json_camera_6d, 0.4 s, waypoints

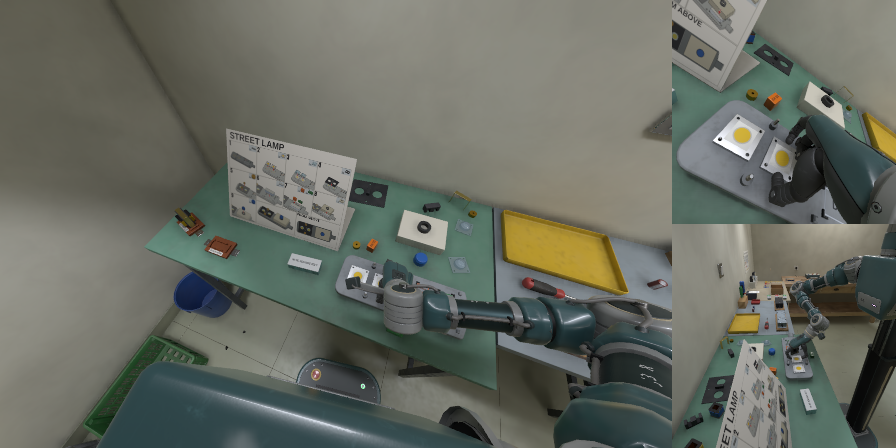R 131 172 639, -8 53 85, 35 -78 52, 31, tips 16 16 111, 16 78 113, 6 45 62, -10 43 56, -22 41 51. Base. Camera 1511, 0 -57 -82
{"arm": {"position": [0.131, 0.172, 0.639], "rotation": [-0.934, -0.336, 0.120, 0.348, -0.781, 0.518], "gripper": 0.031, "thumb": [0.016, 0.016, 0.111], "index": [0.016, 0.078, 0.113], "middle": [0.006, 0.045, 0.062], "ring": [-0.010, 0.043, 0.056], "little": [-0.022, 0.041, 0.051]}, "base": [0.000, 0.000, 0.000]}

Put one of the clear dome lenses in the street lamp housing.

{"arm": {"position": [0.131, 0.167, 0.633], "rotation": [-0.934, -0.336, 0.120, 0.348, -0.781, 0.518], "gripper": 0.038, "thumb": [0.015, 0.011, 0.115], "index": [0.015, 0.083, 0.116], "middle": [0.006, 0.045, 0.070], "ring": [-0.010, 0.041, 0.063], "little": [-0.021, 0.039, 0.057]}, "base": [0.000, 0.000, -0.001]}
